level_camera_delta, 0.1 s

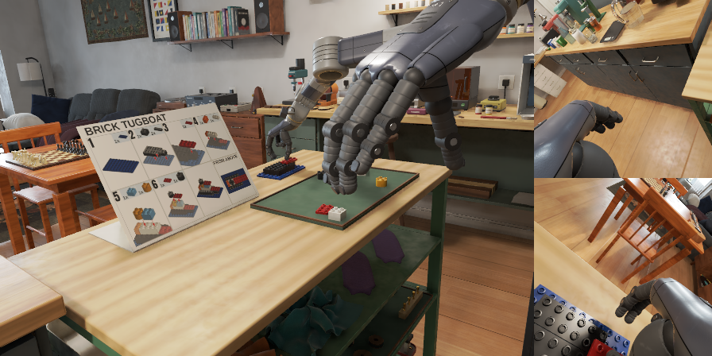R 26 350 1429, 1 100 0, -80 0 60, 40, tips 14 20 123, 23 75 125, 6 76 125, -10 40 66, -21 39 60. L 109 101 356, 0 100 1, 97 0 26, 96, tips 15 12 123, 21 -106 124, 4 -106 125, -13 -107 122, -28 -104 102. Base. Camera 396, -2 29 96, 100 6 0

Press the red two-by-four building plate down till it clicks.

R500511500500500501502t502498501i500500501m500499500r500500500l501500500 L497499504499500500500 B500500500
